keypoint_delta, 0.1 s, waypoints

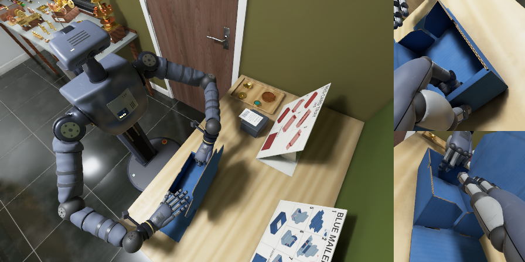R -206 913 168, 22 90 37, 70 -41 59, 30, tips 57 104 75, 27 144 97, 4 153 102, -18 145 97, -40 121 88. L -58 923 402, 2 100 3, 54 -4 84, 4, tips 16 -37 124, 22 -56 124, 5 -55 123, -10 -43 56, -22 -42 51. Base. Camera 969, -8 84 53, 100 9 0

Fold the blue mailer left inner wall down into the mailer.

R489497497493504487505506488t499500501i500500500m500500500r500500500l500501498 L501501501497500497502499504t503469485i498514494m501512494r500500500l501501501 B500500500
